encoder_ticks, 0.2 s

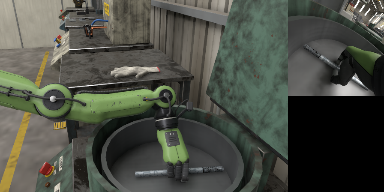R joints 45 58 31 -91 95, 342 -762 -5, 6 -6 -100, -77 -63 -1, 9, tips 17 29 106, 18 62 107, 6 44 74, -10 40 66. Torso joints 537. Camera -163 -931 486, 79 44 -42, 49 -87 1
2559,2704,2405,1011,3127,9,17,29,106,18,62,107,6,44,74,-10,40,66,537

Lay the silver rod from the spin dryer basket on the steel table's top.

2560,2703,2401,1013,3127,4,17,31,106,18,57,107,6,44,74,-10,40,66,537
